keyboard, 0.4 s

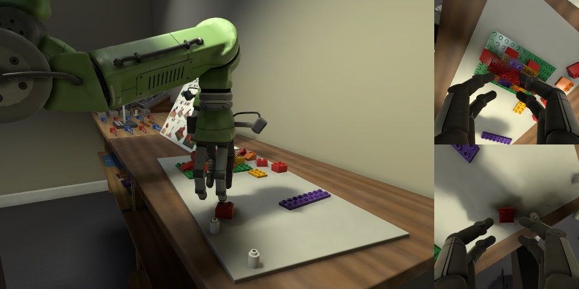R -2 203 513, 0 100 0, -20 0 -98, 43, tips 18 -29 147, 18 29 146, -18 28 147, -18 -29 146. L -20 173 783, 0 100 0, 61 0 79, 40, tips 18 28 147, 18 -28 147, -18 -26 146, -18 26 146. Base. Camera 1018, 0 23 97, 100 0 0

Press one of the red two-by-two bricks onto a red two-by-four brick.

R> x1 L> a16 r5 w32 q33 x1 middle 0 -1 1
